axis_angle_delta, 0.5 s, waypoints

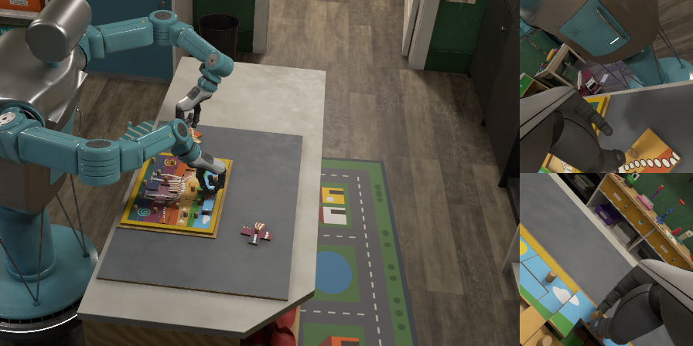R 628 -107 57, 0 0 -100, 99 12 0, 2, tips 15 34 124, 16 57 125, 7 44 68. L 510 180 68, 0 -1 -100, 71 71 -1, 14, tips 15 -27 125, 15 -67 126, 7 -44 74. Base. Camera 842 -1583 1271, -4 79 -61, 99 10 6

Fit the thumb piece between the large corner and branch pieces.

right position: 0.0 0.0 -0.5; rotation: 0.10 -0.52 0.85 0.2; gripper: 0.0; thumb: 0.1 0.4 -0.1; index: 0.1 -0.4 -0.2; middle: 0.0 0.0 0.0
left position: 0.3 1.0 -1.5; rotation: 0.91 -0.40 -0.10 0.5; gripper: 1.4; thumb: 0.0 0.1 0.0; index: 0.0 0.0 0.0; middle: 0.0 0.0 -0.1
base: 0.0 0.0 0.0
